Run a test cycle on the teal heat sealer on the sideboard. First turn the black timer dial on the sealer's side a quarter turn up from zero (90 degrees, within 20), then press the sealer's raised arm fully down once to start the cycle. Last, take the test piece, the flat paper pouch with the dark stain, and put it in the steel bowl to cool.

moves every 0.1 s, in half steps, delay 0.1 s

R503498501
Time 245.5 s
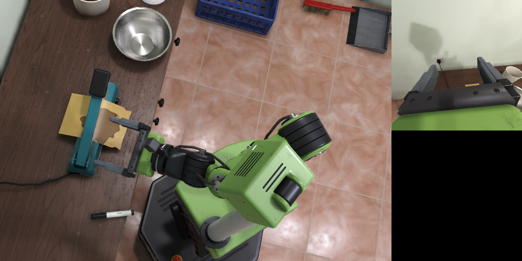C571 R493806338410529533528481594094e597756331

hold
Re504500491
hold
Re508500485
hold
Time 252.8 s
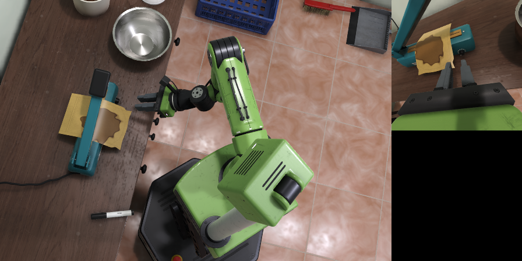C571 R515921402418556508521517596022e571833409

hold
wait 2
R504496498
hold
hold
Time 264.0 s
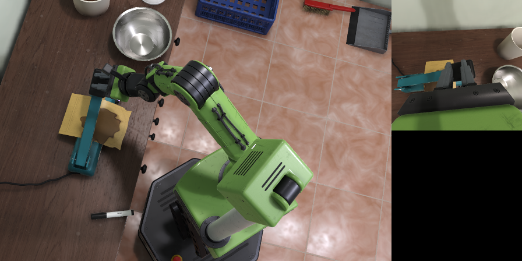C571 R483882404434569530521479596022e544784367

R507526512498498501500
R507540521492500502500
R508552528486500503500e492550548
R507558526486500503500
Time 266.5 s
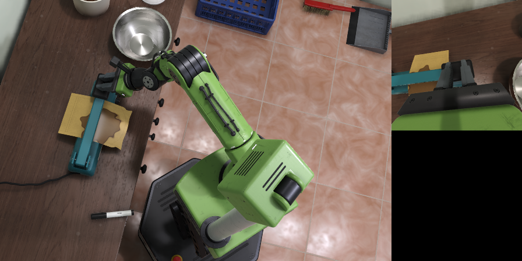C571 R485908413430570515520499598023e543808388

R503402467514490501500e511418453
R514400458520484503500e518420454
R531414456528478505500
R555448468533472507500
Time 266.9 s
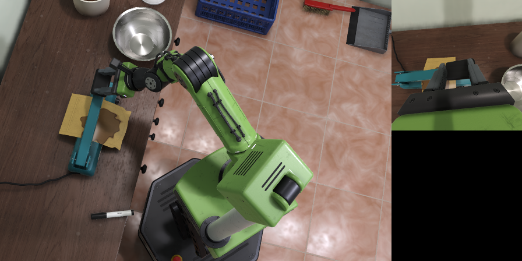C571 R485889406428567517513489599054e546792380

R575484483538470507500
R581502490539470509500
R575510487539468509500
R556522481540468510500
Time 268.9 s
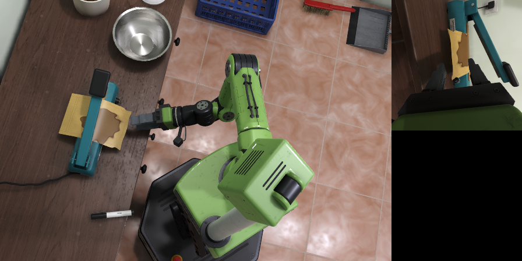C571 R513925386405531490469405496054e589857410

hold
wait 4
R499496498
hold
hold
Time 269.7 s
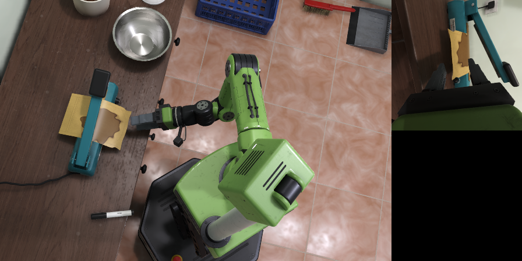C571 R513925386405531490469405496054e589857410

R502498499
R500498500
R492502498
R479506495
R468508495
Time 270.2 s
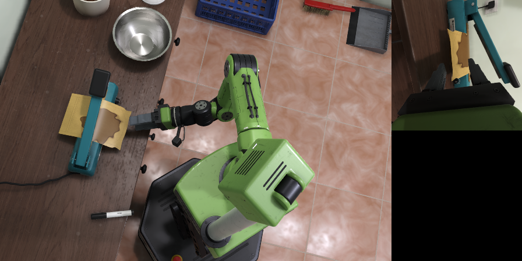C571 R511925386405531490469405497054e588857409

R461510496
R463510495
R468508495
R475506495
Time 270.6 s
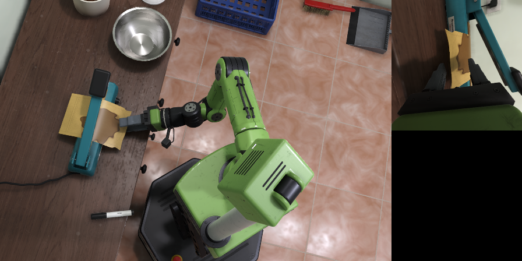C571 R503928385405531490469405497054e582860408

R485504497
R495500498
R500498500
hold
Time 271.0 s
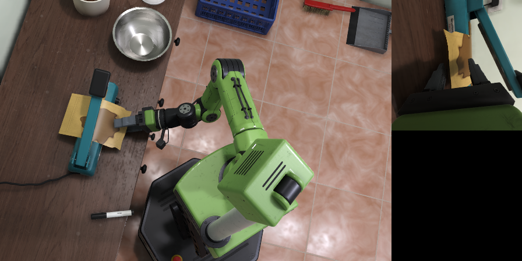C571 R500929385405531490469405496054e579861407

hold
R502498499500500500460
R502498499500500500460
R502498499500500500460
hold
R502496499500500500460
R502496499500500500467
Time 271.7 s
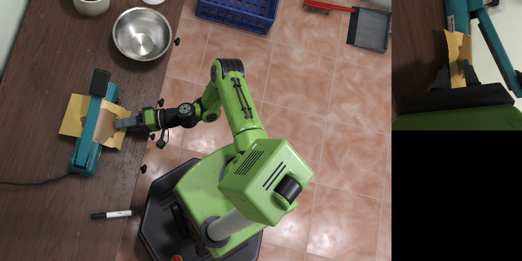C571 R500929385405531490469405497026e579861407

hold
hold
hold
hold
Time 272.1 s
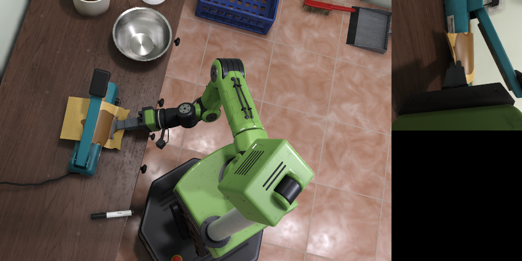C571 R500929385406531490469405497002e579861407

R502496499
R504480500497502504500
R508460502495502507500
R510440506492500511500
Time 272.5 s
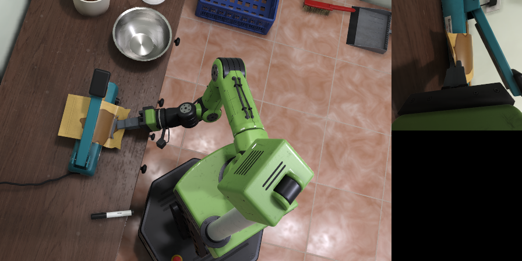C571 R500926385405529490471404498002e579860408

R515428510491500514500
R522424529492500511500
R530426547494500506500
R536430562496502500500
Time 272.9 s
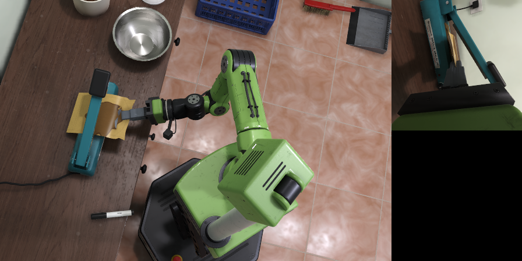C571 R504911390403522489478403504002e585852410

R540434570497504495500e524412507
R542434570498506492500
R542434570497512490500
R543434568495518487500
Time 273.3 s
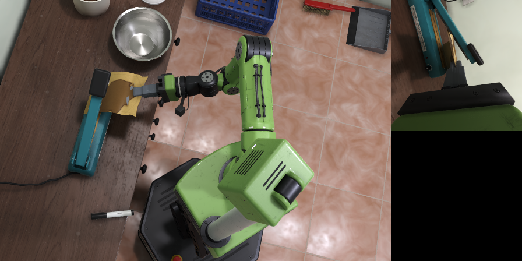C571 R513897405404526492473404507002e591832412

R546434564494520485500
R544438556493524483500
R540442549493528483500
R539448547492530481500
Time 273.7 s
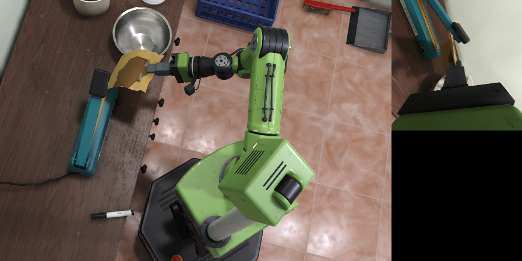C571 R522883419408538507464408517002e596810408

R538454550491530482500
R538464554489530483500
R539474556489530483500
R537478553490528485500
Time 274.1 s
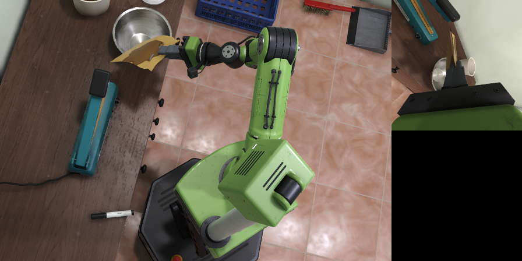C571 R531875430417551523458416533002e596792399

R532482547489524488500
R526486536491520491500
R518488525494514492500
R511492512497508495500
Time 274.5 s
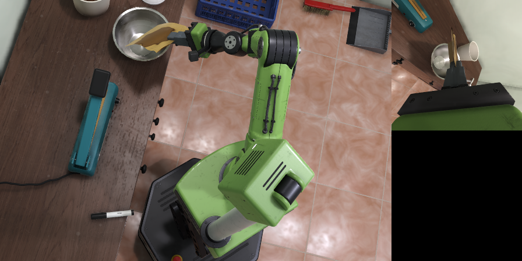C571 R537871440427560532458422547002e594784393

hold
hold
hold
hold
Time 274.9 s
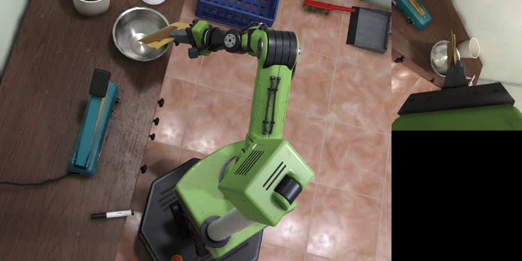C571 R538871441428561534457423548002e593783391

hold
R501500497
hold
R501498497
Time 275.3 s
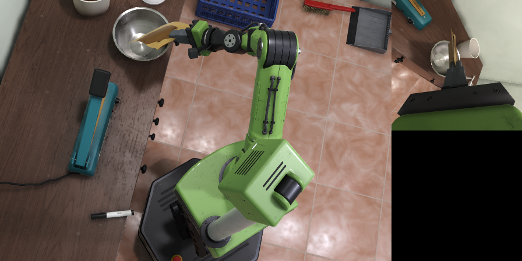C571 R538871441428561534457423548002e593783392

hold
hold
R500522500497500499500
R500548504495500496500
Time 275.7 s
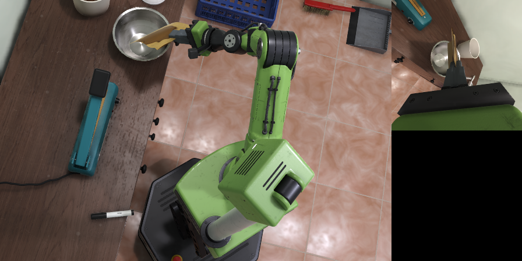C571 R538872441428561533457424548002e593783392

R498572510491500491500
R497586511488500491500
R490586515487500489500
R484576517485500485500
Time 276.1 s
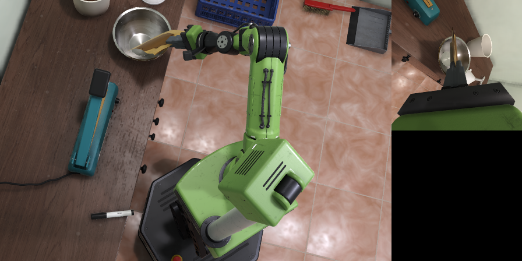C571 R537889443432568528453430554002e590793399

R481568519484500483500
R482564521484500483500
R482558521484500483500
R482550521485502485500
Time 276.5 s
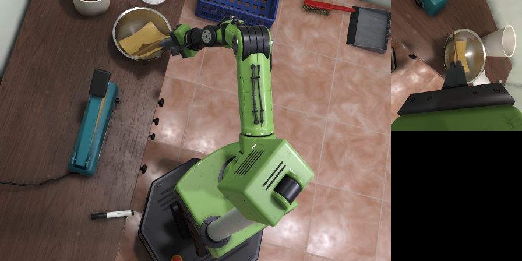C571 R533905448441578519445444561002e583805405

R481544519485502485500
R483542518485500485500
R486536517486500487500
R489528513488500491500
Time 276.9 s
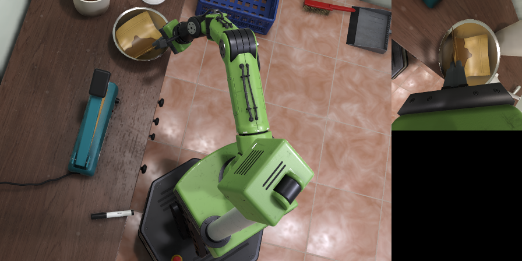C571 R528915453450586509440458568002e577816408

R491520509492500493500
R496512505494500494500
R498504501
hold
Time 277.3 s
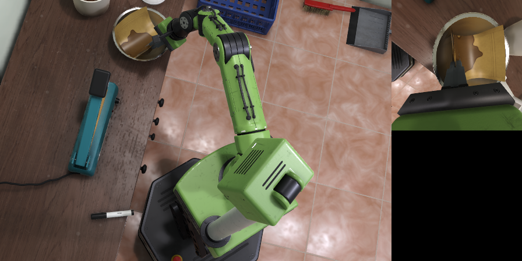C571 R527920455455589504437465570002e574825409

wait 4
R502496499500500500530
hold
hold
hold
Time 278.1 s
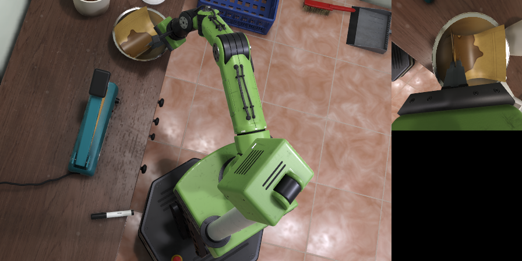C571 R527919455455589504437465570003e574825409

hold
hold
R505490497
R512476498
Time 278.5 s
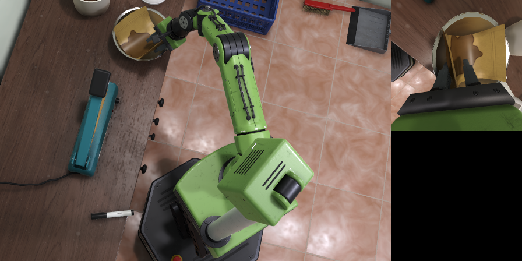C571 R527919455455589504437465570032e574825409

R523458497
R531442495
R534432486505500504500
R531428474513500511500
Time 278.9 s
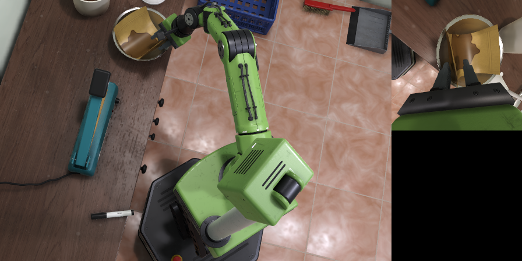C571 R531911454455589504438465570032e577817408

R529428462518500517500e525414471
R526432455523500522500e526422468
R524438455523500522500
R522444456519500519500
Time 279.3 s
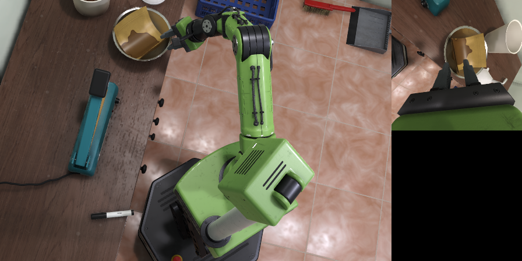C571 R537896447444582516443449564032e583798402

R518454465516500517500
R514466475511500512500
R507480483506498508500
hold
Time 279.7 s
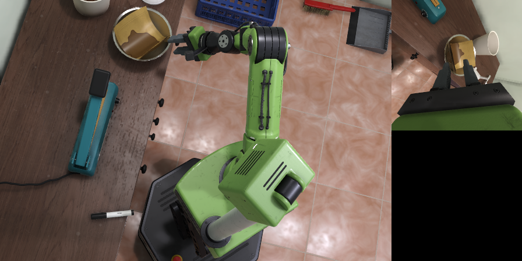C571 R541886440435572526450434557032e589790397

R501498497500500500500
hold
hold
hold
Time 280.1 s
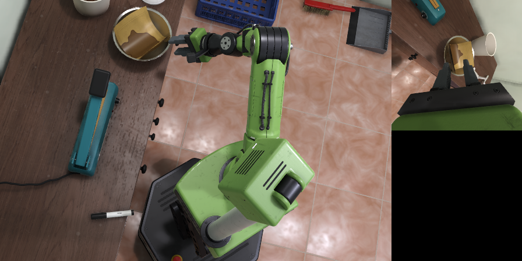C571 R541885439434570527451433556032e590789397

hold
hold
hold
hold
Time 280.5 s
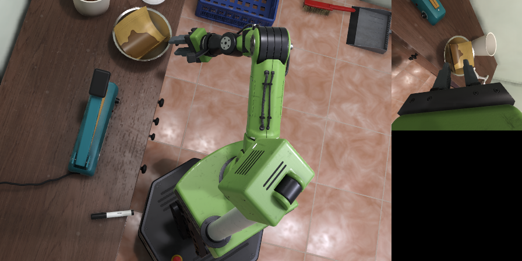C571 R541885439434570527451433556032e590789397

hold
hold
hold
hold
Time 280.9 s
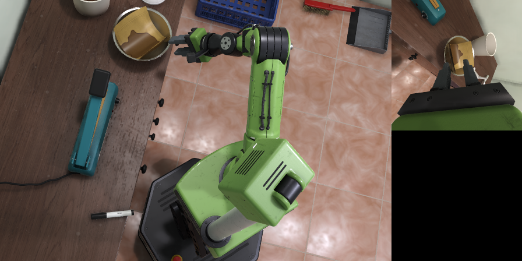C571 R541886439434571527451433556032e590789397

done
